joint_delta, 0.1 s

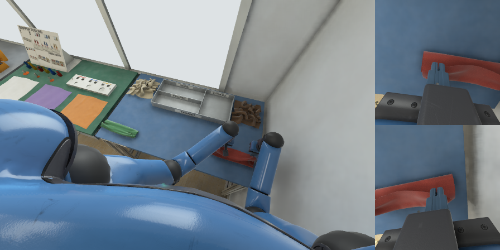R joints 6 2 105 0 -101 -4, 466 -256 81, 10 0 -99, -3 -100 0, 2. L joints -38 18 84 -4 -97 37, 469 -74 82, 11 -1 -99, -1 -100 0, 2. Torso joints 766. Base. Camera 97 19 856, 49 15 -86, 29 -96 0

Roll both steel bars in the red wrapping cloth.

R500497505500499500498 L499497505499498501498 B500500500
